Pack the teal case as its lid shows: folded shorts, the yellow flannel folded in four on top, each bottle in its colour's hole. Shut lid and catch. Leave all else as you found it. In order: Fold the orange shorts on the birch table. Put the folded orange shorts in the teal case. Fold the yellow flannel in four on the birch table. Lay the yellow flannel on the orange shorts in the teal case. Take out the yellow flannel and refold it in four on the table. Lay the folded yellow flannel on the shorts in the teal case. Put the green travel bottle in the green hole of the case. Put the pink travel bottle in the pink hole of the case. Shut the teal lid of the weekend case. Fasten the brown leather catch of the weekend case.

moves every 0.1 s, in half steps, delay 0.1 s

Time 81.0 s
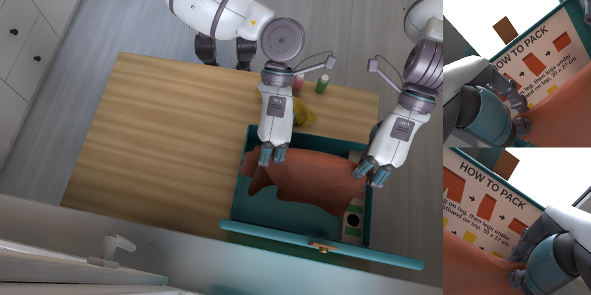C568 R522684317497599483480483404003t519547652i532570654m506572654e435617419 L572685306493598484536518591000t530450652i538428655m506434653e625647445

hold
hold
Li494526489
hold
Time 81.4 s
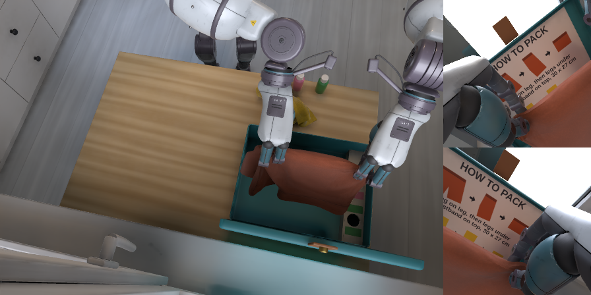C568 R522684317497599483480483404003t519547652i532570654m506571654e435617419 L572685306493598484536518591000t528449652i533427656m506435652e625647445

Li497528488
Lt499472487
hold
Li488525489m500506497
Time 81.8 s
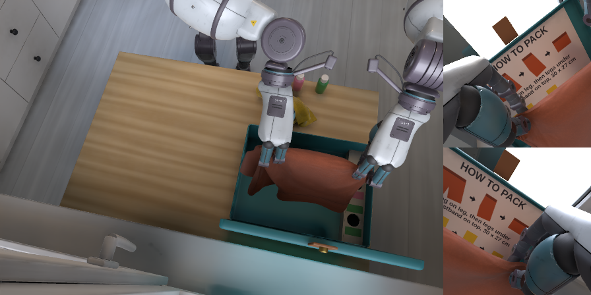C568 R522684317497599483480483404003t519547652i532570654m506572654e435617419 L572685306493598484536518591000t531448651i535427656m506436652e625647445

L500498500t495470486i486522490
Lt497470486i490525489
Li499529488
hold
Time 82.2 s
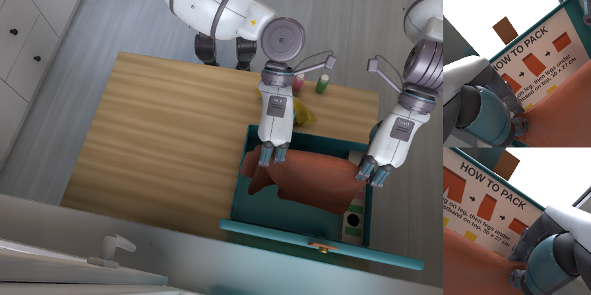C568 R522684317497599483480483404003t519547652i532570654m506571654e435617419 L572685306493598484536518591000t528448652i532426656m506437651e625647445

Li490526489m501506497
Li487524490
hold
Li490526489
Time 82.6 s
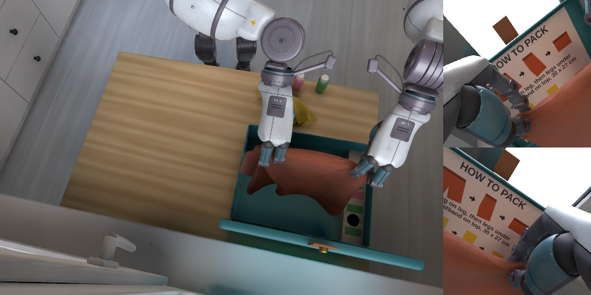C568 R522684317497599483480483404003t519547652i532570654m506572654e435617419 L572685306493598484536518591000t530449652i541429656m506436652e625647445

Li497530487
hold
hold
hold
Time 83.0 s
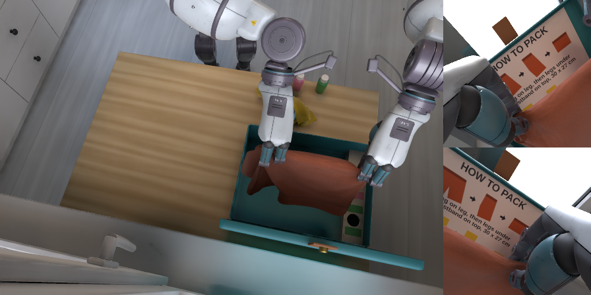C568 R522684317497599483480483404003t519547652i532570654m506571654e435617419 L572685306493598484537518591000t528447652i526425656m506439651e625647445

hold
hold
hold
hold
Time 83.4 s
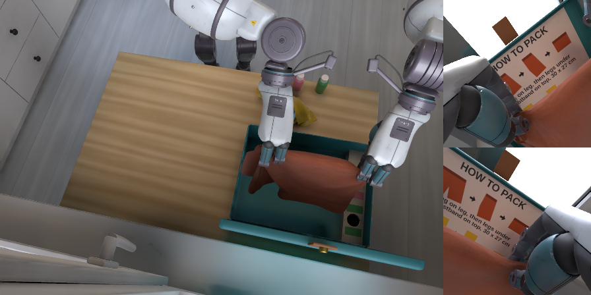C568 R522684317497599483480483404003t519547652i532570654m506571654e435617419 L572685306493598484537518591000t528447652i526425656m506439651e625647445

hold
hold
hold
hold
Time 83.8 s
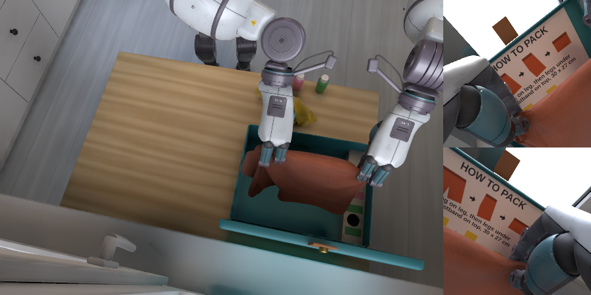C568 R522684317497599483480483404003t519547652i532570654m506571654e435617419 L572685306493598484537518591000t528447652i526425656m506439651e625647445

hold
hold
hold
hold
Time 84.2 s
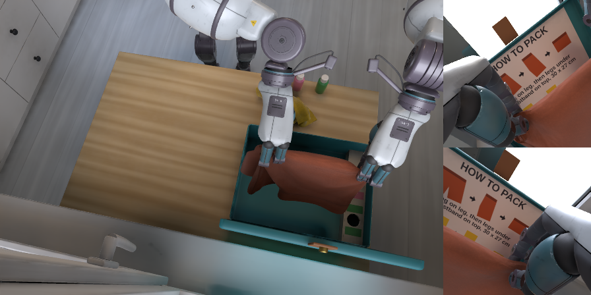C568 R522684317497599483480483404003t519547652i532570654m506571654e435617419 L572685306493598484537518591000t528447652i526425656m506439651e625647445

hold
hold
hold
hold
